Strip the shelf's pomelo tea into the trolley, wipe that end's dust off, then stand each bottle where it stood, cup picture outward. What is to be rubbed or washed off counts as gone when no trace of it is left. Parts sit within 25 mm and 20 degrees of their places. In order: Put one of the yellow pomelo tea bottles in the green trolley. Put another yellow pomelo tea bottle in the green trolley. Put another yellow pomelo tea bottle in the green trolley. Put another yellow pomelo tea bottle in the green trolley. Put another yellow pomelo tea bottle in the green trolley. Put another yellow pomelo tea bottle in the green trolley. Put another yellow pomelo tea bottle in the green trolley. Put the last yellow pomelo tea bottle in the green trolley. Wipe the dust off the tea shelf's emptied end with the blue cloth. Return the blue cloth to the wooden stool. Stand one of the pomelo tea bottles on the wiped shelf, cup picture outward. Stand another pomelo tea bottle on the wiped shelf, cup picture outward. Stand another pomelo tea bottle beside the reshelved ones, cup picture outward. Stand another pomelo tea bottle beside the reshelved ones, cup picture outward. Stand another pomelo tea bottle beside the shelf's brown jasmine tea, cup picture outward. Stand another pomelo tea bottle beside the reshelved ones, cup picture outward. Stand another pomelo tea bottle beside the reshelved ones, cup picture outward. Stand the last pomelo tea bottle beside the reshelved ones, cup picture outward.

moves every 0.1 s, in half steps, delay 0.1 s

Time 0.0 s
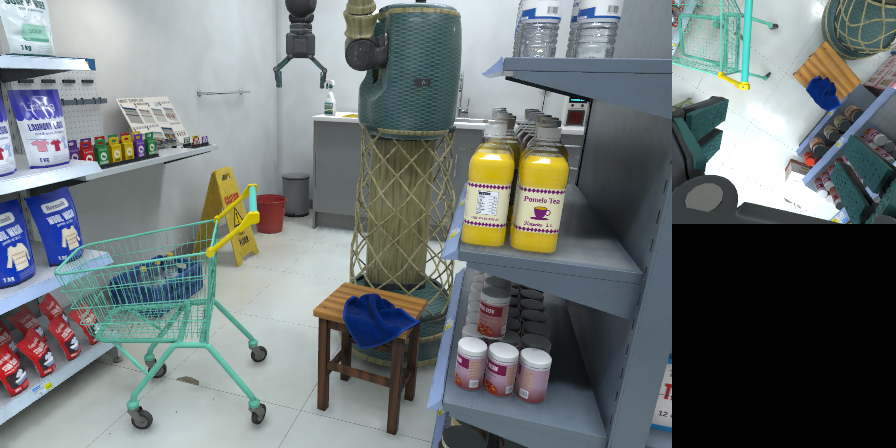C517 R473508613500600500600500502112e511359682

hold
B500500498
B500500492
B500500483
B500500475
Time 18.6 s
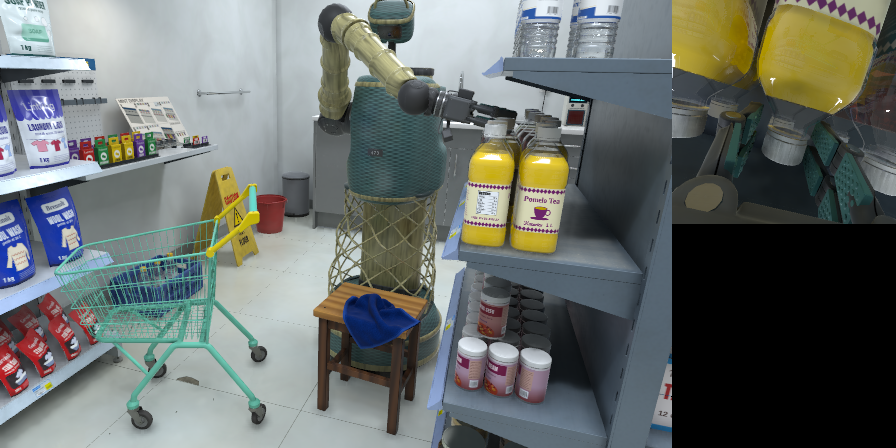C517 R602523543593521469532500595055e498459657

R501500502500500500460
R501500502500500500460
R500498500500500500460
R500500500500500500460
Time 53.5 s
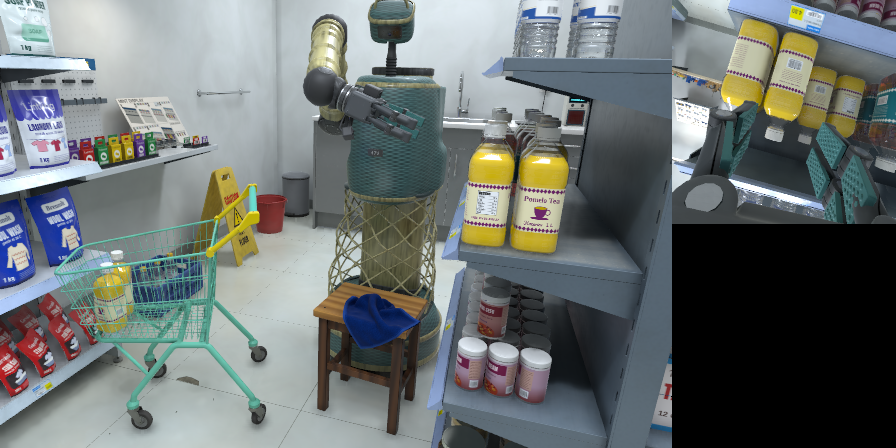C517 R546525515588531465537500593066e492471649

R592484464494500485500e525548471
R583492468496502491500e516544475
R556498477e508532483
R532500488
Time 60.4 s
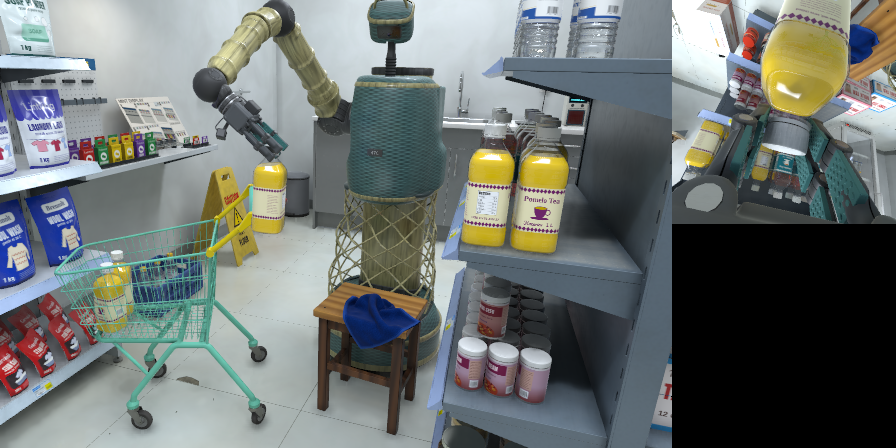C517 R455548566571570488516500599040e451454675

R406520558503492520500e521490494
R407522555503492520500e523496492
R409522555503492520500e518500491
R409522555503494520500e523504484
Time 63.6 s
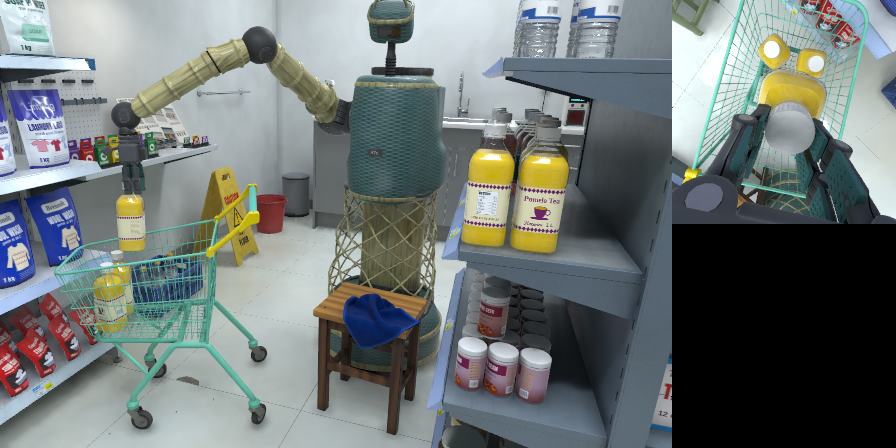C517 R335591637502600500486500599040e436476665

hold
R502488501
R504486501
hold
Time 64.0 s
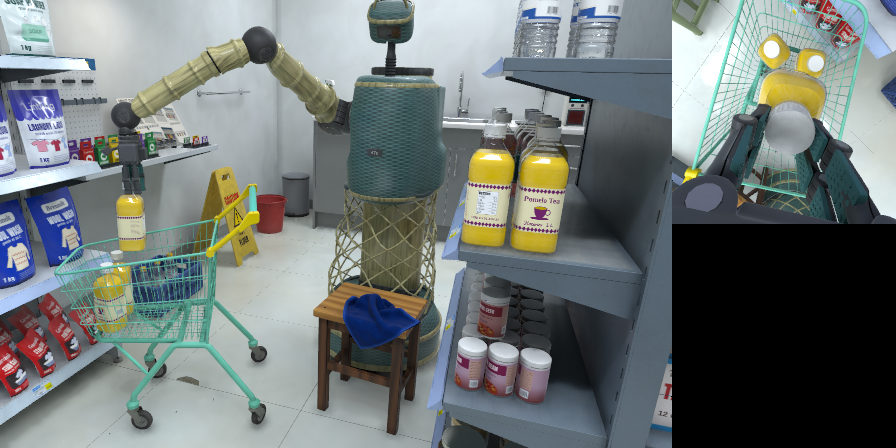C517 R335591637502600501486500599040e437476665

hold
hold
R502500501
R506514500500500500500
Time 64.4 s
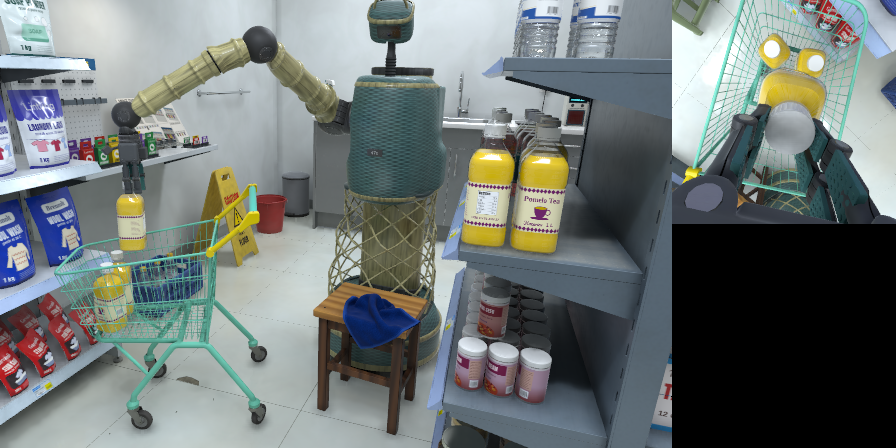C517 R335591637502600501486500599040e437476665

R510534499501500496500
R510552497502500493500
R508572498e475542490
R506586498500500500500
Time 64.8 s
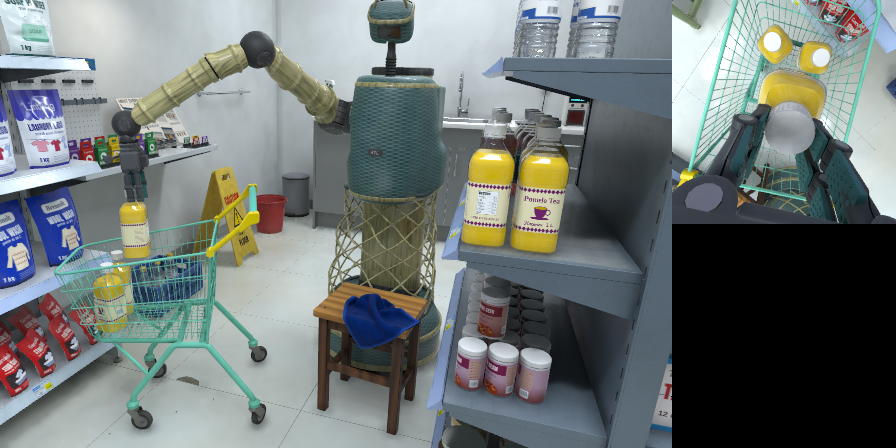C517 R337599637506600501486500599040e434481664

R504590501
R502590501
R502592501e474560488
R502592501e473562491
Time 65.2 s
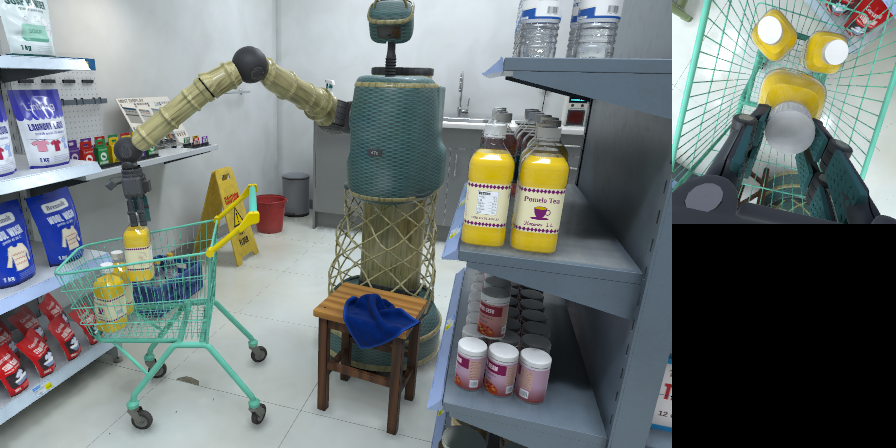C517 R337621636507600501486500599040e428493661

R501590502e475566490
R502588501e477568492
R502578499e481562492
R502564499e486552493
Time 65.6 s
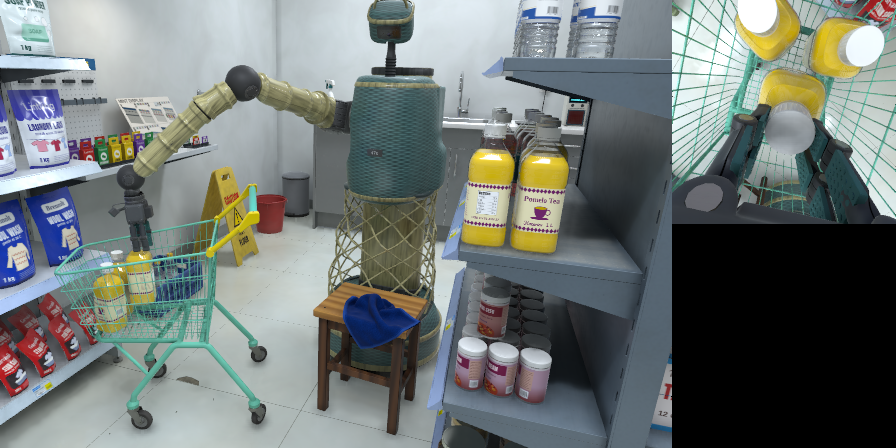C517 R337646637507600501486500599040e422512660

R502542499
R502526501
R501516502
R500510500
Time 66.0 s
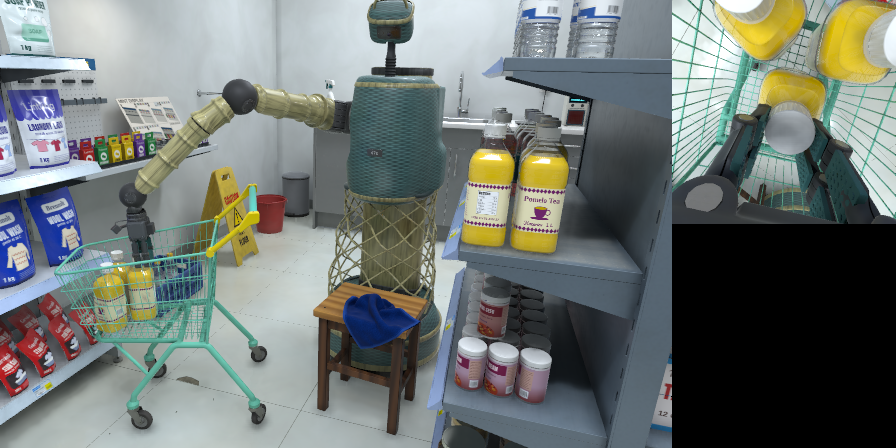C517 R337657637507600501486500599040e420519659

R502502499
hold
hold
hold
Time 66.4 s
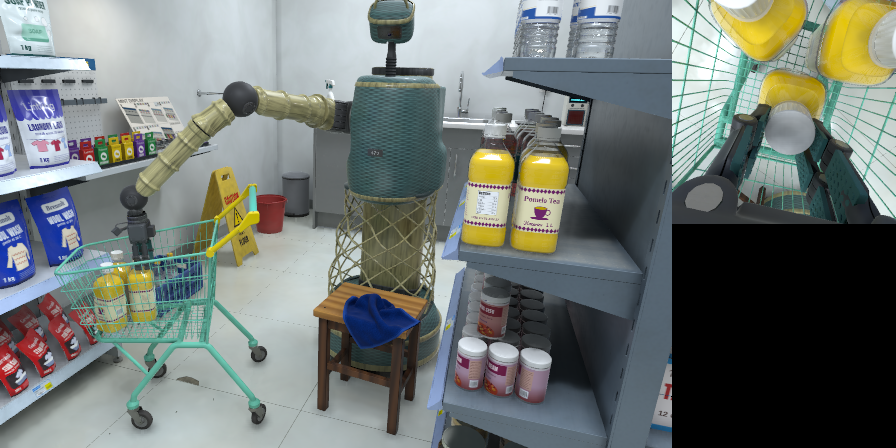C517 R337657637506600501486500599040e420519659

R501506502501500498526
hold
R500504500499500498500
hold
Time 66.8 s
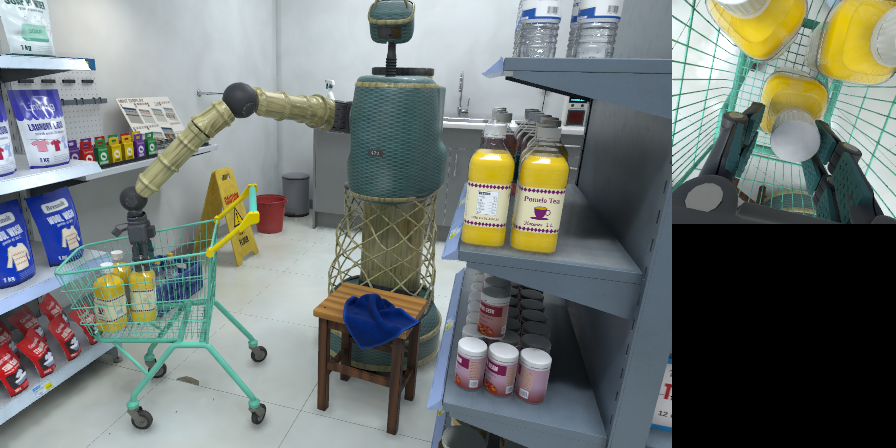C517 R337658637507600502486499599063e420520659

hold
hold
R502494499
R501482502
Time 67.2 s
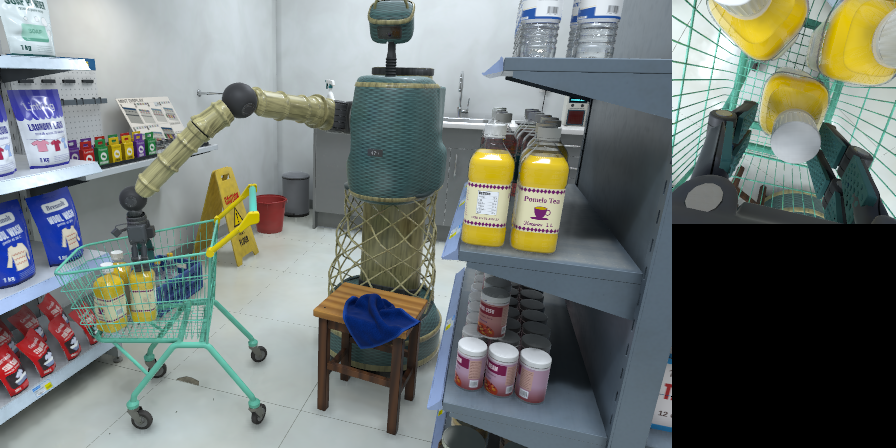C517 R337658637507600501486500599066e420520659

R501462502
R502438499
R505416497e518434504
R514400496e524422504
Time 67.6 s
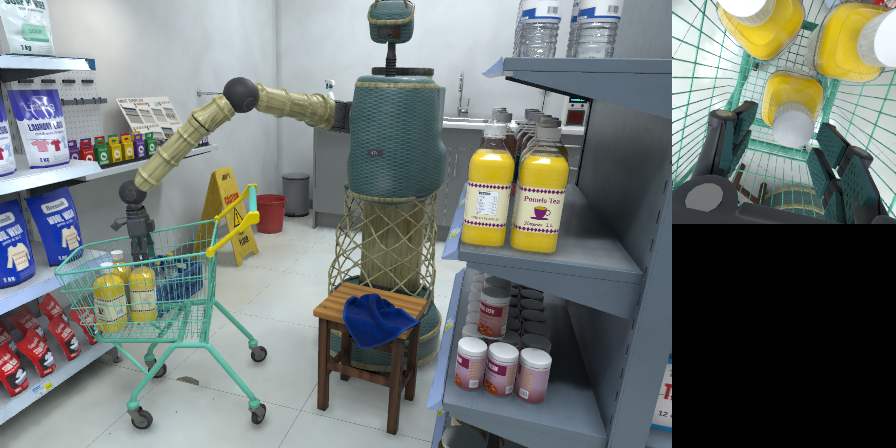C517 R337648637507600501486500599066e422510660

R528398489501500496500e533426500
R550408479502502491500e546434492
R570422474503504489500e551440489
R581430470503504489500e555440490
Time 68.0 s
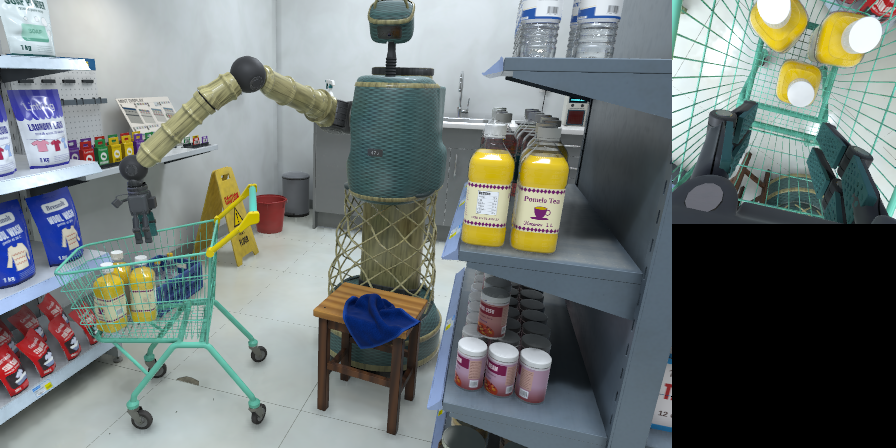C517 R343630634509600501487500599066e429497659

R585434468503504487500e553448490
R586436465503504487500e554450492
R590438464503504487500
R590438464502504485500
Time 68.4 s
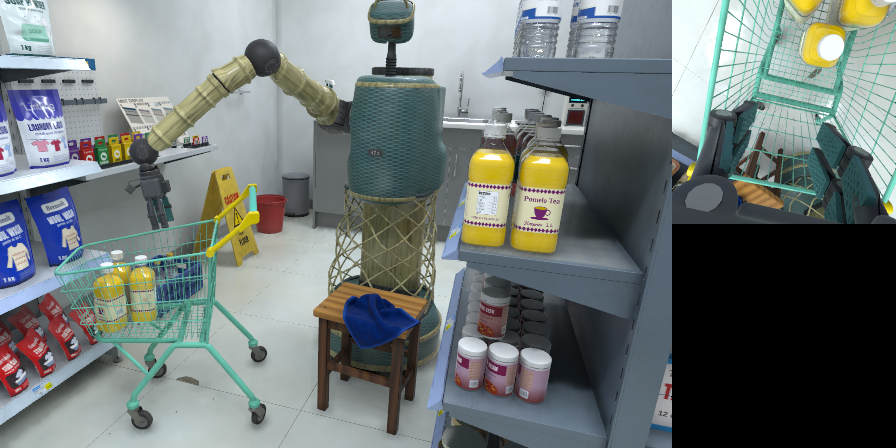C517 R363614627519598502491500600066e444482657

R590438464502504485500
R588440465500504485500e549456504
R588440466500504485500e545456507
R588438466502504485500e547460506
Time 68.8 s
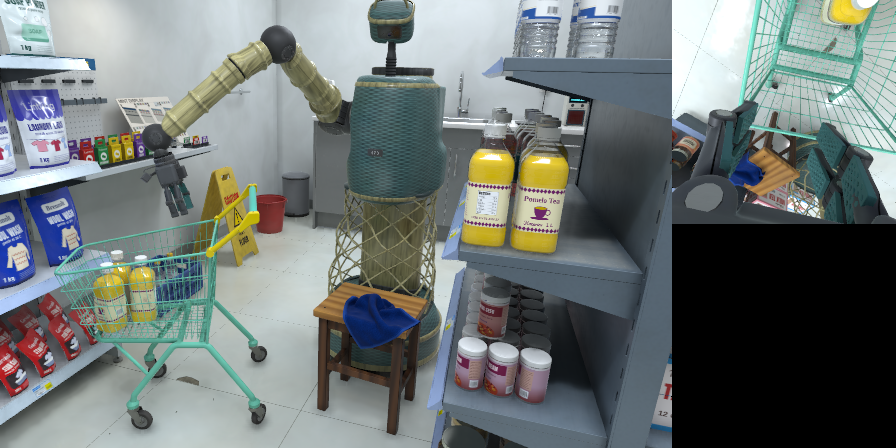C517 R380602620527596502493500600066e453474657

R590440466502504483500
R590442466500504484500
R591440468500504484500
R593440467502506483500
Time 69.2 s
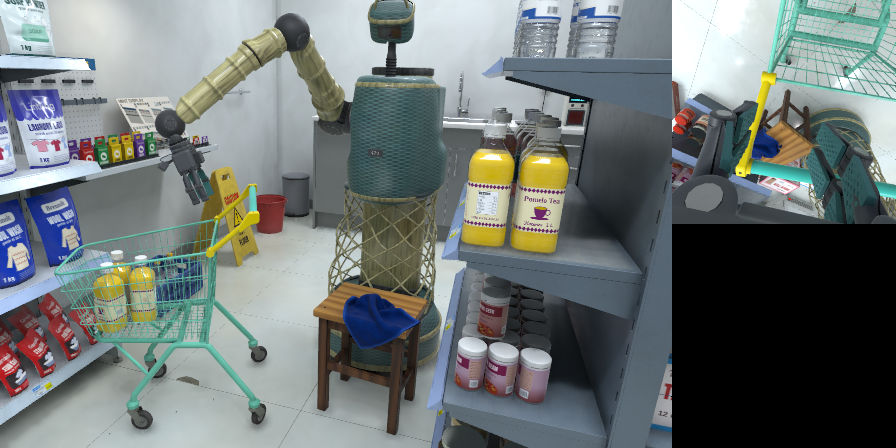C517 R399589613537593501497500600066e465466658

R592442465502506483500e541466514
R590444466500506484500e536466518
R591444468500506484500e538468517
R593444469499506482500
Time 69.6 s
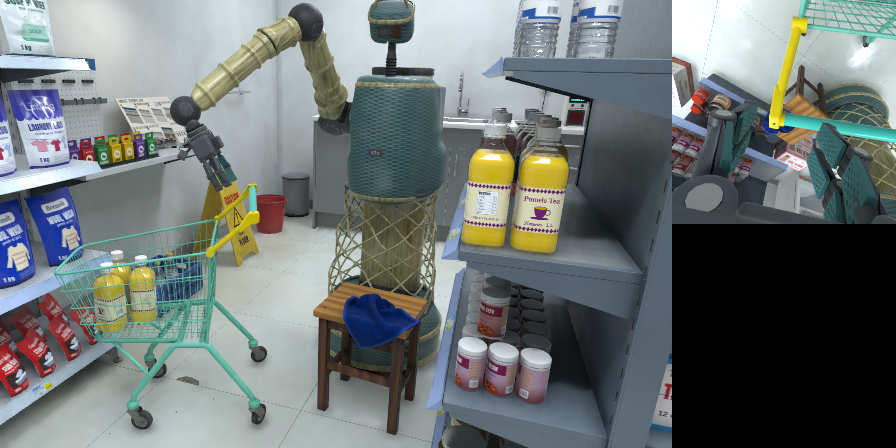C517 R421575605548588499502500600066e477456662

R595446467499506482500
R595446469499506482500
R597448468499506480500
R597450468499508480500e508466531
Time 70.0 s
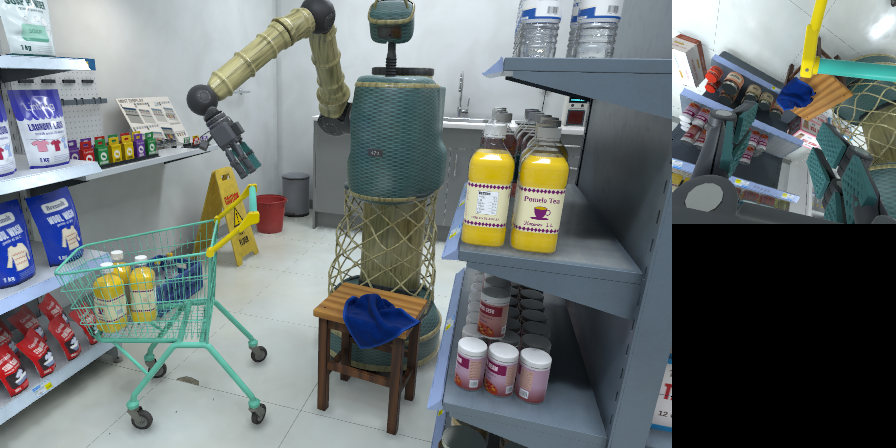C517 R439564599557582497506500600066e484451665

R598452470499508480500e490460542
R598452472496508478500e499466535
R600454470496508478500
R603458467496508478500
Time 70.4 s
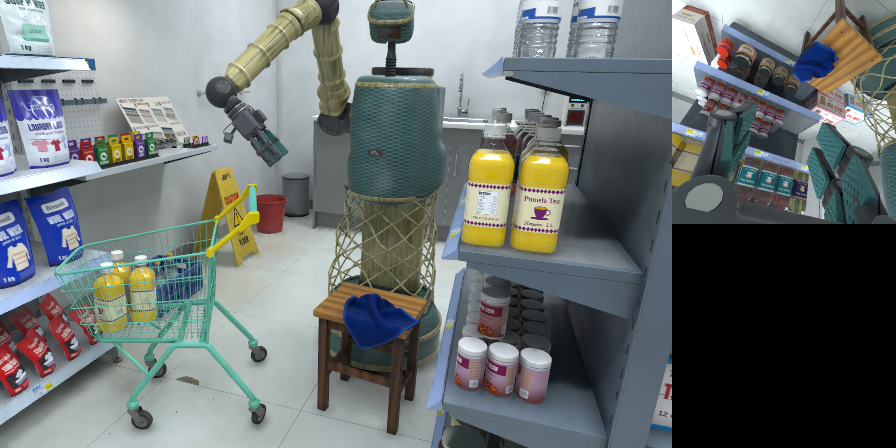C517 R463553592569571491512500599066e488443673

R601462467496508478500e517484516
R600462470496508478500e487478528
R599464468497508480500e482478527
R601464467497506480500e502486516
